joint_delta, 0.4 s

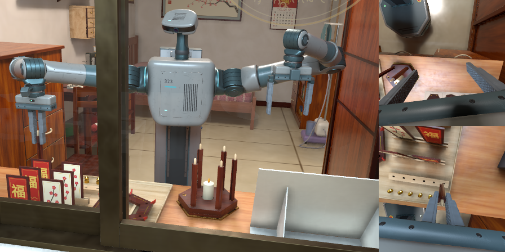R joints 123 81 -112 111 -81 98 41, 468 -520 190, 0 0 -100, -20 -98 -1, 18. L joints 132 64 -105 115 -64 103 -129, 462 377 323, 0 0 -100, 0 100 0, 128. Torso joints 640. Base. Camera 1818 -69 655, -96 6 -28, 5 100 4

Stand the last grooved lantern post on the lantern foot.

R484382512561549450666482 B500500500
